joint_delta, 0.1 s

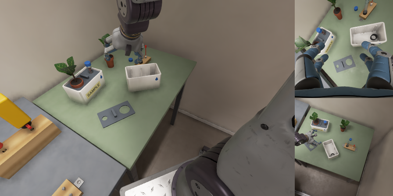R joints -10 -1 132 0 13 114, 777 87 255, 58 11 -81, -17 -95 -25, 93, tips 18 -56 147, 18 53 147, -18 53 147, -18 -53 147. Torso joints 370. Base. Camera 300 163 539, 62 -23 -75, -34 -94 0

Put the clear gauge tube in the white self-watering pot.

R539558476509436446485t500506500i500489500m500489500r500511500 B500500500
